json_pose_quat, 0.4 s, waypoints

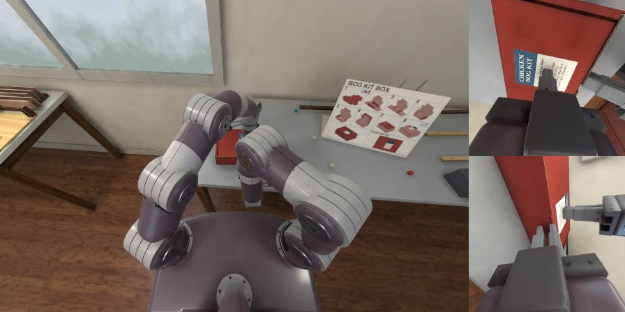R 407 -62 70, 92 0 -39, 39 0 92, 13. L 502 -60 91, 8 0 -100, -100 -1 -8, 0. Base. Head 0 57. Camera 10 0 719, 54 0 -84, 0 -100 0
{"right": {"position": [0.407, -0.062, 0.070], "rotation": [0.388, 0.589, 0.592, 0.390], "gripper": 0.013}, "left": {"position": [0.502, -0.060, 0.091], "rotation": [0.027, -0.709, 0.704, -0.027], "gripper": 0.000}, "base": [0.000, 0.000, 0.000], "head": [0.001, 0.995]}

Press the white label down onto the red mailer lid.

{"right": {"position": [0.410, -0.062, 0.067], "rotation": [0.384, 0.592, 0.595, 0.385], "gripper": 0.012}, "left": {"position": [0.458, -0.059, 0.086], "rotation": [0.001, -0.709, 0.705, -0.001]}}
